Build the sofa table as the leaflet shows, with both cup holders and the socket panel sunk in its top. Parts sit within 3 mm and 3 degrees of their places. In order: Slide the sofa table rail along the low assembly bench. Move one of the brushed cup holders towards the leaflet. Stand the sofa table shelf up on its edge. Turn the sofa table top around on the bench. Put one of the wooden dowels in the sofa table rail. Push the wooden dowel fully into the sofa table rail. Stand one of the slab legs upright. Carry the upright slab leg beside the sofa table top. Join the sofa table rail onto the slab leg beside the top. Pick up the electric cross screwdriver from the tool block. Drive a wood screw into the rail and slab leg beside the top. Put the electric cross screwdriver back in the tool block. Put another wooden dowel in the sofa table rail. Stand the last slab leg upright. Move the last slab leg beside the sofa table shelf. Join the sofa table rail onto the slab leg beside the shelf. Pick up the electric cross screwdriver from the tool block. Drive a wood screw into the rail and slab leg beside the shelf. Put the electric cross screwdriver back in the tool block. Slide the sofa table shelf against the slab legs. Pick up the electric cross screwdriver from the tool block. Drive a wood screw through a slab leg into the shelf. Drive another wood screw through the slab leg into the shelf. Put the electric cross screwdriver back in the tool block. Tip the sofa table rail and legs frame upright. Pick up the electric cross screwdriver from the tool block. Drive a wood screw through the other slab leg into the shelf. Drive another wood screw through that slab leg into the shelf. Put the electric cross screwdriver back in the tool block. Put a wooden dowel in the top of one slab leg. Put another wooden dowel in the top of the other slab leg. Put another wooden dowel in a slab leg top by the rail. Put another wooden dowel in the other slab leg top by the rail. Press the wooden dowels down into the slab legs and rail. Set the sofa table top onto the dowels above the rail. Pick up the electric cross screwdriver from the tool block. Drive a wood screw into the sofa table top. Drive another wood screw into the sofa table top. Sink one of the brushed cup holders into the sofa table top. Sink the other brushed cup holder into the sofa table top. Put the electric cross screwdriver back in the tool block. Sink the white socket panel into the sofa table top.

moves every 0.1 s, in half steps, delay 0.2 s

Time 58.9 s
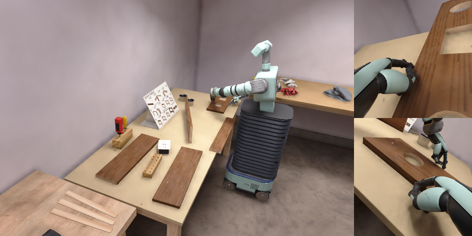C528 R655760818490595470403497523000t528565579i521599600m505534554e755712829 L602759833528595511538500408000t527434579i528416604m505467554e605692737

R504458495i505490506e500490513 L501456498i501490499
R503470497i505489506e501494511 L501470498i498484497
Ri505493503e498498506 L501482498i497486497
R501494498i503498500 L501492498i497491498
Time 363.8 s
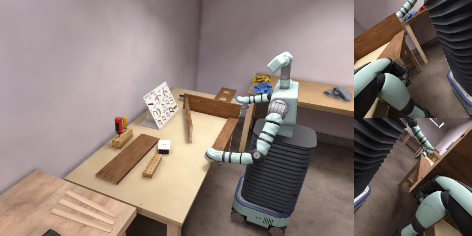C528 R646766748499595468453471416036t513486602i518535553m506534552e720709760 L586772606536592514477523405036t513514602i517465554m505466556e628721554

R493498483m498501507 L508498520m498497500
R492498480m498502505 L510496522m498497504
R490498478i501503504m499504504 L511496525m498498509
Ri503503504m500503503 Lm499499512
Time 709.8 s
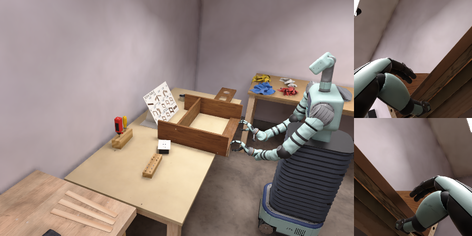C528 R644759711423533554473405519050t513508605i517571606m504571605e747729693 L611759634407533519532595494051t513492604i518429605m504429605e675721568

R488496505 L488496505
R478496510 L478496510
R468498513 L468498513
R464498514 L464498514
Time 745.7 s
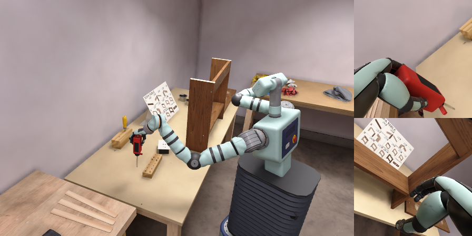C528 R644688693481597518430474566050t512508604i518570605m503570606e609666640 L449696546486599502597514480037t512484605i518433606m503435606e529703515

L546508540499536496500
L544508539501534496500
L544506539501534496500
L540504532499530496500
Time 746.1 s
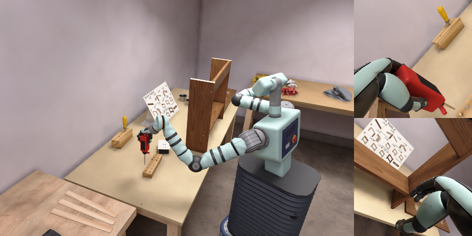C528 R644688693481597518430474566050t512508604i518570605m503570606e609666640 L459700555490599504588511455037t512484605i518433606m503435606e531707515

L534504526499524496500
L525500521501518498500
L517498514501512498500
L510496507501506498500
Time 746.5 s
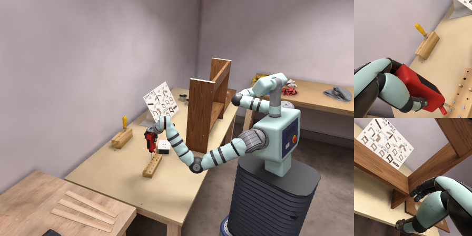C528 R644688693481597518430474566050t512508604i518570605m503570606e609666640 L467702562494600506576509436037t512484605i518433606m503435606e532710516

L506494502500502500500
hold
hold
L504498499t502473492i499503500m501514496
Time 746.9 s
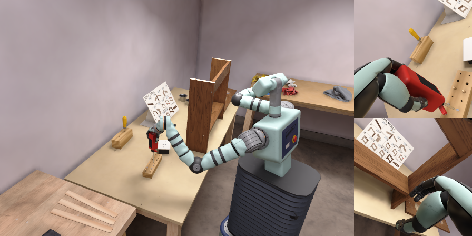C528 R644688693481597518430474566050t512508604i518570605m503570606e609666640 L469703564495600506573508432037t512484605i518433606m503435606e532710516

L504502499502500501500
L504506501
L504510499
L504508499
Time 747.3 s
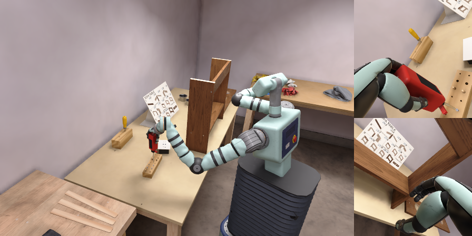C528 R644688693481597518430474566050t512508604i518570605m503570606e609666640 L469704564495600507573509432037t512484605i517433606m503435606e533711516

L503502499
L504498499
hold
hold
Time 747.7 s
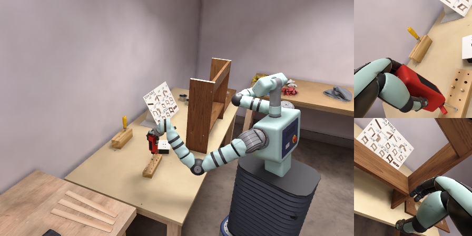C528 R644688693481597518430474566050t512508604i518570605m503570606e609666640 L469707564495600507573509432037t512484605i517433606m503435606e534712516

hold
L502494501502500501500
L502498501
L504500501
L504500501
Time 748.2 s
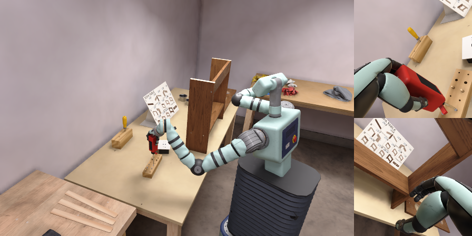C528 R644688693481597518430474566050t512508604i518570605m503570606e609666640 L469707564495600508573509432037t512484605i517433606m503435606e534713516

L504500499
L503500499
L503502499
hold
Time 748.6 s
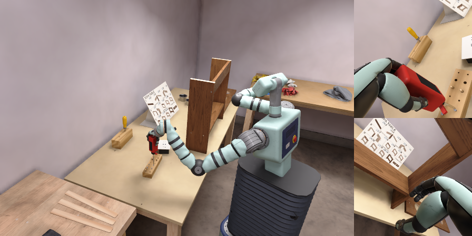C528 R645688693481597518430474566050t512508604i518570605m503570606e609666640 L469708564494600508573510432037t512484605i517433606m503435606e535714516

hold
hold
L502498501
L503492499
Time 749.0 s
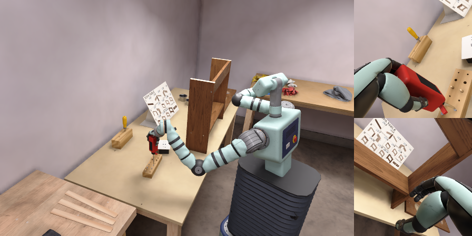C528 R645688693481597518430474566050t512508604i518570605m503570606e609666640 L469708564494600508573510432037t512484605i517433606m503435606e535714516

L503482499
L503472499
L504466499e490484511
L504464499
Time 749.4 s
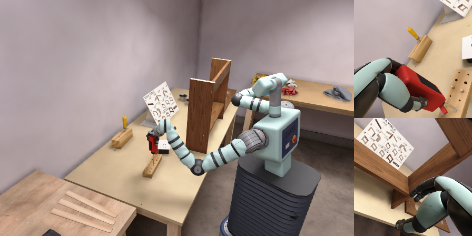C528 R644688693481597518430474566050t512508604i518570605m503570606e609666640 L469706564495600508573509432037t512484605i517433606m503435606e534713516

L504462501
L504460501
L504456499
L504450499
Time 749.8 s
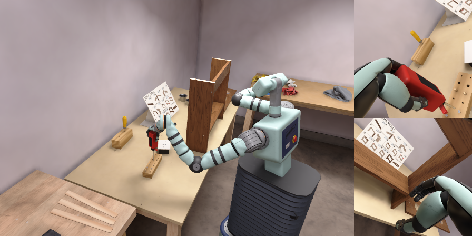C528 R644688693481597518430474566050t512508604i518570605m503570606e609666640 L469699564494600508573509432037t512484605i517433606m503435606e532709517

L503456499
L504468499
L504482499
hold
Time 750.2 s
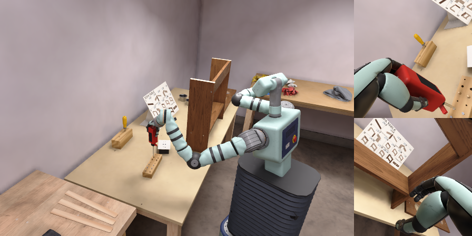C528 R644688693481597518430474566050t512508604i518570605m503570606e609666640 L469691564494600508573509432037t512484605i517433606m503435606e529703517

hold
hold
L504504499
L504518499e508518509
L504534501498500499500e512528508
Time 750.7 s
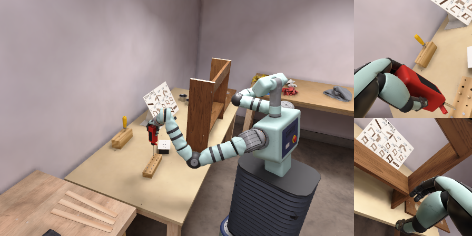C528 R644688693481597518430474566050t512508604i518570605m503570606e609666640 L469690564495600508573509432037t512484605i517433606m503435606e528702517

L504544501e516532503
L504538499497500501500
L505524497
L504508499
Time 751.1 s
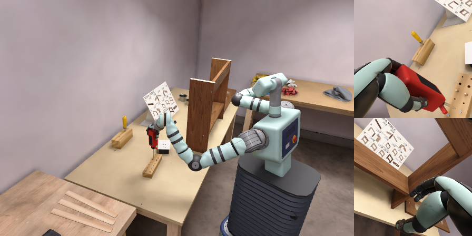C528 R644688693481597517430474566050t512508604i518570605m503570606e609666640 L469699564495600507573509432037t512484605i517433606m503435606e531708517

hold
hold
L504498501
L504502501
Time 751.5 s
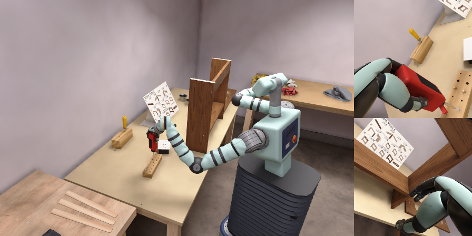C528 R644688693481597518430474566050t512508604i518570605m503570606e609666640 L469703564494600506573508432037t512484605i517433606m503435606e533710517

L504506499
L504510499
L504508501
L506504502
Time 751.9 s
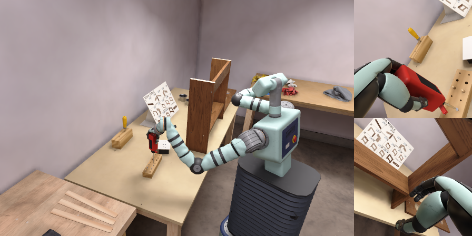C528 R644688693481597518430474566050t512508604i518570605m503570606e609666640 L469705564494600506573508432037t512484605i517433606m503435606e533711516

hold
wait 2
L503494499
L503496499
L503500499
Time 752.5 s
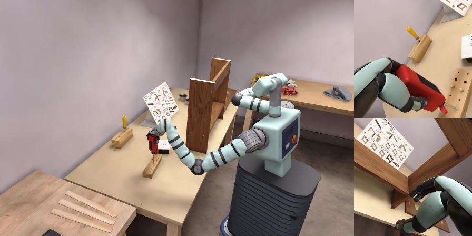C528 R644688693481597518430474566050t512508604i518570605m503570606e609666640 L469707565494600506573508432037t512484605i517433606m503435606e534713516

L503500499
L504500501
L504500501
L504500499
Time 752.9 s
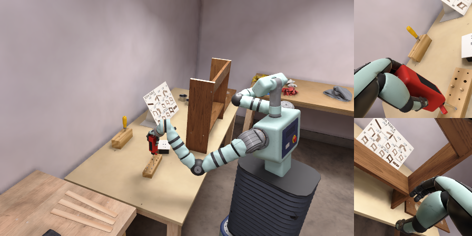C528 R644688693481597518430474566050t512508604i518570605m503570606e609666640 L469708564494600506573508432037t512484605i517433606m503435606e534713516

L503502499
hold
hold
hold
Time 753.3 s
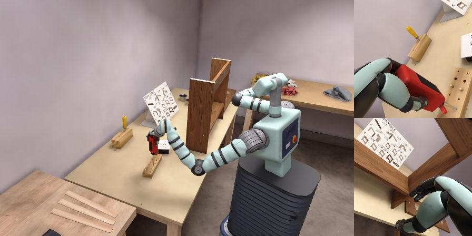C528 R644688693481597518430474566050t512508604i518570605m503570606e609666640 L469709564494600506573509432037t512484605i517433606m503435606e535714516

L502494501
L502488501
L503478499
L504468499
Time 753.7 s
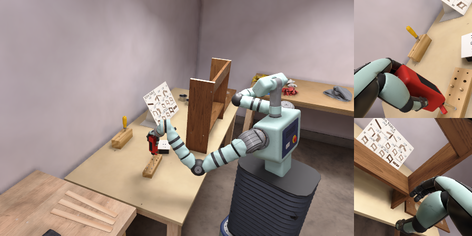C528 R644688693481597518430474566050t512508604i518570605m503570606e609666640 L469708564494600506573508432037t512484605i517433606m503435606e535713516

L506466500
L504464499t503473492m500513497
L503462499e489482513
L504460501
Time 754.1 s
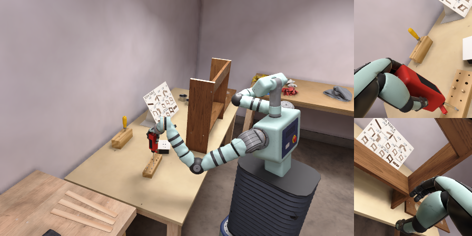C528 R644688693481597518430474566050t512508604i518570605m503570606e609666640 L469703564494600506573508432037t512484605i517433606m503435606e533711516

L504456501
L504450499
L504456499t500474492
L504468499
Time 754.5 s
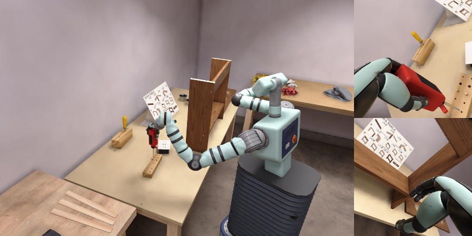C528 R644688693481597518430474566050t512508604i518570605m503570606e609666640 L469695565494600506573508432037t514484605i517433606m503435606e530706518

L504480499
hold
hold
B499500501
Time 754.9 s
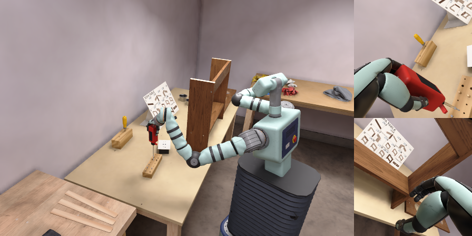C528 R644688693481597518430474566050t512508604i518570605m503570606e609666640 L469690564494600506573508432037t513484605i517433606m503435606e528702518

B494498509
B484495524
B473492540
B464489552
B458486561
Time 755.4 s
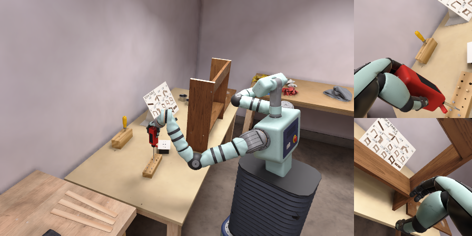C528 R641689692481597516427475564050t512508604i518570605m503570606e609666637 L471691557495600506575508434037t513484605i517433606m503435606e532702511

B456485565
B458486562
B462488555
B469490545
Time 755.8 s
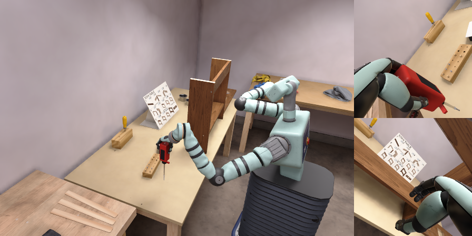C528 R635688678478597513417474550050t512508604i518570605m503570606e611665620 L491690515493600505586509449037t513484605i517433606m503435606e558702482

B480494530
Lt499474492 B491498513
L495498503498500499500
L497498503
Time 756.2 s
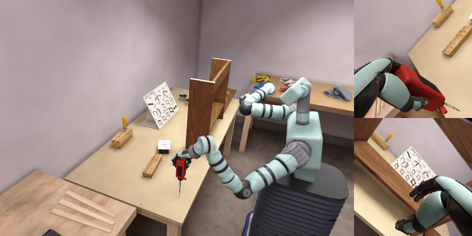C528 R630688668476597510411474538050t512508604i518570605m503570606e615667607 L510690487492600504592509461037t513484605i517433606m503435606e581702464

hold
hold
hold
hold
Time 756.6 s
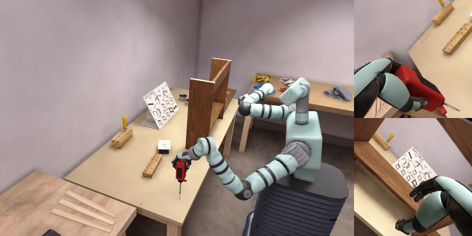C528 R628689669477597510411475538050t512508604i518570605m503570606e615666607 L509691487493600503592508462037t512484605i517433606m503435606e582702464

hold
hold
hold
hold
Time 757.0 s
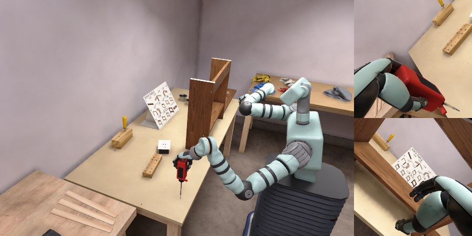C528 R629688668476597510411474538050t512508604i518570605m503570606e615666607 L510690486492600503592508462037t512484605i517433606m503435606e582702463

hold
hold
hold
hold
